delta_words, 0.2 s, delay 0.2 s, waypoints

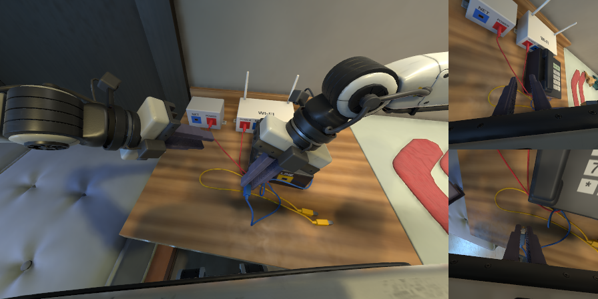R 61 336 180, -41 91 -3, 89 40 -20, 12. L -53 284 268, 61 64 47, 70 -71 5, 29. Base. Head -4 50. Camera 423, 0 77 64, 100 0 0

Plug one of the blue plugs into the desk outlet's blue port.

R left 74 up 13 away 67 tipaway 4 ccw 9 tipleft 14 close 12 L away 1 tipaway 0 B500500500
